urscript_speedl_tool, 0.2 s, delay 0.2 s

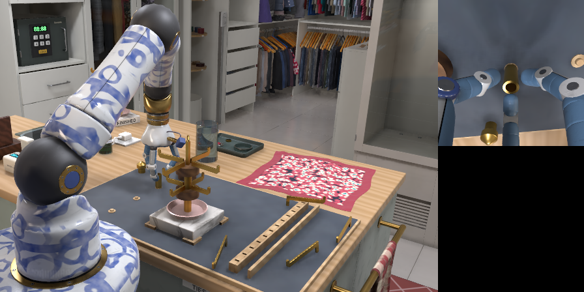R -154 514 1204, -1 100 1, -95 0 -31, 27, tips 0 -22 147, 18 11 147, -19 10 147. Base. Camera 572, 1 34 94, 100 -3 0

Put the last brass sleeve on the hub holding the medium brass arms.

speedl(in_tool([0.000, 0.000, 0.000, 0.00, 0.00, 0.00]), a=5)
rq_move(222)
set_thumb([0.000, 0.025, 0.000])
set_index([-0.023, -0.012, -0.001])
set_middle([0.025, -0.014, 0.000])
set_base([0.000, 0.000, 0.00])
